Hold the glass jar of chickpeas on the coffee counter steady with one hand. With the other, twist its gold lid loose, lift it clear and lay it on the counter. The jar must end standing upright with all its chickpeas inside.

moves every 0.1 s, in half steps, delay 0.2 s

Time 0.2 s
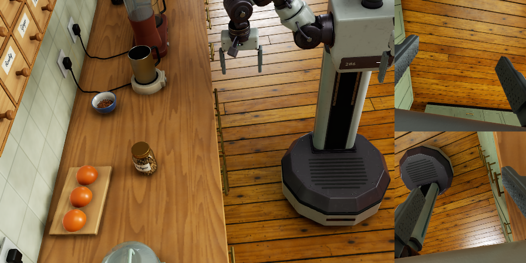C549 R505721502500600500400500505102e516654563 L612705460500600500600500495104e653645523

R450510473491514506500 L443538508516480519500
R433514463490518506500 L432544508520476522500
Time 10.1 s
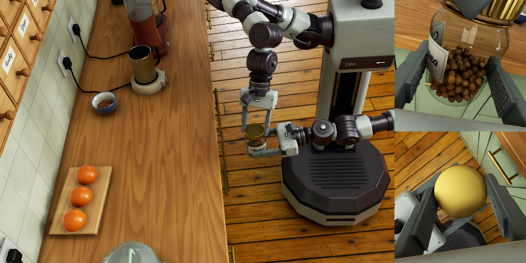C549 R511753460485588455405500532059e496673546 L506768462401510493493500600070e640754472

hold
hold
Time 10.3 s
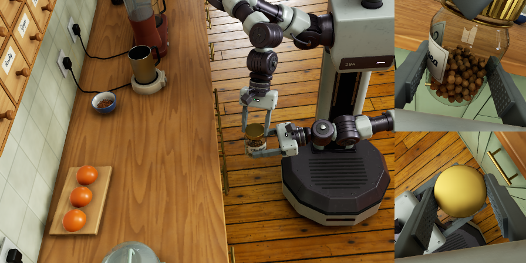C549 R511753460485588454405500532059e496673546 L506768462401510493493500600070e640754472

hold
R502496504501500502511
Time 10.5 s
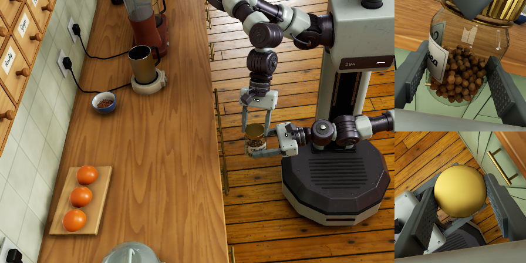C549 R511753460485588454405500532059e496673546 L506768462401510493493500600070e640754472

hold
hold
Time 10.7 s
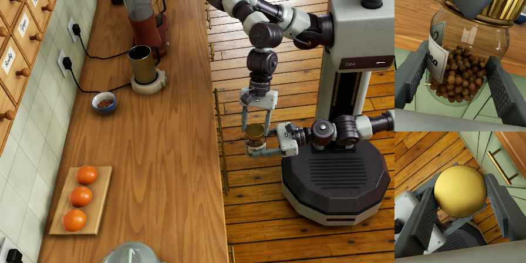C549 R511753460485588454405500532059e496673546 L506768462401510493493500600070e640754472

hold
R503498503506500498500
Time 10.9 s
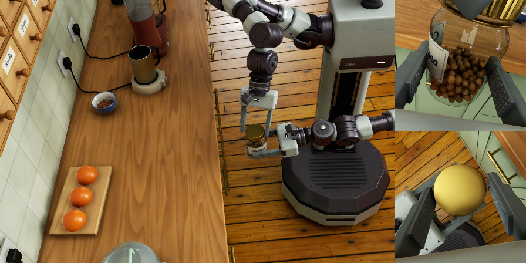C549 R511753460485588455405500532071e496673546 L506768461401510493493500600070e640754472

R503500503517500495500
R504500505529500491500
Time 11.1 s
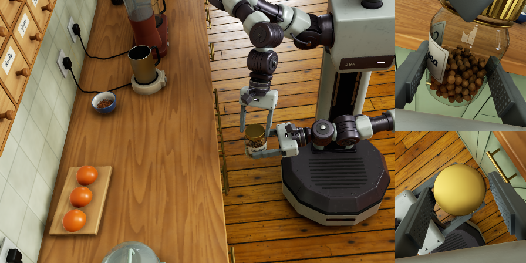C549 R511753460485588455405500532071e496673546 L506768461401510493493500600070e640754472

R507500506536500488500
R505500507538500487500
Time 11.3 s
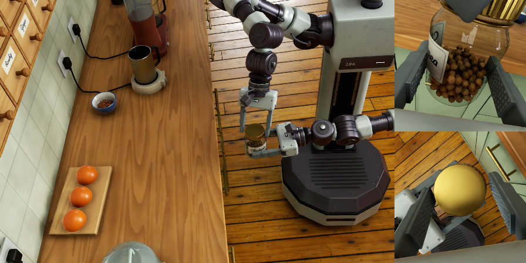C549 R511753461487591461405500532071e498672544 L506768462401510493493500600070e640754472

R503500507539500489500e530494430
R503498507537500489500e529500428
